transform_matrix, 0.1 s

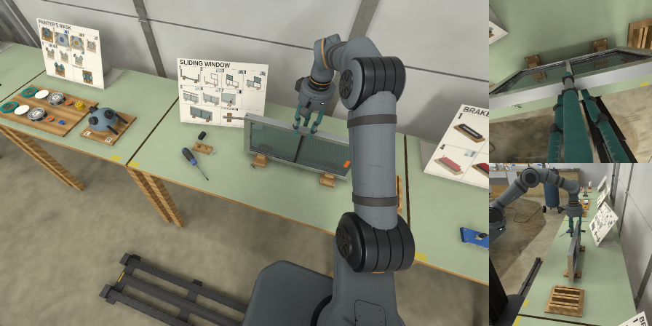R 639 194 240, 0 1 -100, 51 -86 -1, 47. Base. Camera 7 194 880, 54 20 -82, 34 -94 0
matrix: 0.861 0.508 0.001 0.639 0.508 -0.861 0.014 0.194 0.008 -0.012 -1.000 0.240; gripper: 0.047
base: 0.000 0.000 0.000

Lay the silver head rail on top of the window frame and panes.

matrix: 0.860 0.510 0.001 0.639 0.510 -0.860 0.013 0.194 0.008 -0.011 -1.000 0.240; gripper: 0.056
